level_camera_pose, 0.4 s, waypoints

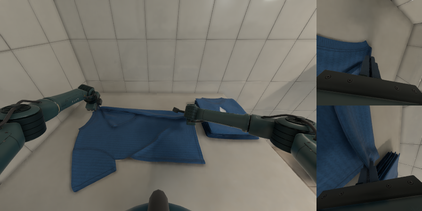R 204 469 532, 26 69 67, 7 -71 70, 4. L -406 457 607, -20 85 49, 1 -50 87, 3. Base. Head 0 36. Camera 1302, 0 59 81, 100 0 0
R551617383526569567507429570004 L398614402480585549501450587003 B500500500 E500500

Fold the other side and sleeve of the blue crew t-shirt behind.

R551617383526569568507429570026 L398614402480585549501450587001 E501500
